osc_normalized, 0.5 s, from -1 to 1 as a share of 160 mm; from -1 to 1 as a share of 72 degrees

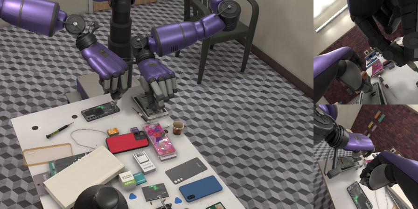R 624 -309 98, 11 5 -99, 85 51 12, 0, tips 28 72 217, 42 92 220, 10 88 218, -18 75 98, -39 73 89. L 764 -168 58, 62 -6 -78, -78 7 -62, 12, tips 29 -54 196, 30 -110 198, 11 -76 130, -17 -70 116, -37 -69 104. Camera 1810 -852 1126, -65 42 -64, 48 87 8

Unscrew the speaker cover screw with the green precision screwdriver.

[0.004, -0.014, -0.001, -0.001, 0.000, 0.261, 1.00, 0.000, 0.000, 0.000, 0.000, 0.000, 0.000, 0.000, 0.000, 0.000, 0.000, 0.000, 0.000, 0.000, 0.000, 0.000, 0.000, 0.000, 0.000, 0.000, 0.000, 0.000, 0.86, 0.000, 0.000, 0.000, 0.000, 0.000, 0.000, 0.000, 0.000, 0.000, 0.000, 0.000, 0.000, 0.000, 0.000, 0.000]
